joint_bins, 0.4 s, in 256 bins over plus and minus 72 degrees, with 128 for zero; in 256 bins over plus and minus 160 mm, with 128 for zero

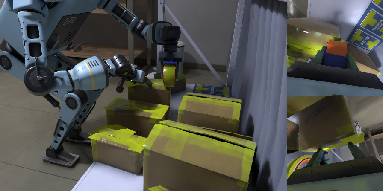R joints 53 29 -42 109 59 -53 -38, 466 -26 497, 21 76 -61, -97 26 -1, 80. L joints 89 15 -57 82 52 -90 -29, 584 54 514, 3 -18 -98, 99 16 0, 58. Torso joints 166. Base. Camera 763 -1060 899, -25 88 -40, 96 27 0

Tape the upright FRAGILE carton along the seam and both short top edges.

128 128 128 128 128 128 128 185 131 117 126 117 125 130 129 111 128 128 128 128
